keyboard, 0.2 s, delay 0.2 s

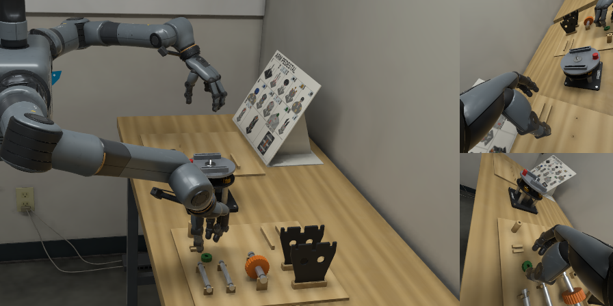R -3 804 1379, 2 100 4, 45 -5 89, 39, tips 17 19 123, 26 74 125, 6 74 124, -13 40 67. L -38 649 1909, -1 100 0, -90 -1 44, 75, tips 17 -1 123, 28 -92 125, 6 -92 124, -13 -40 67. Base. Camera 1723, 2 39 92, 100 -6 0

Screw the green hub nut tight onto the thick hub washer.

-
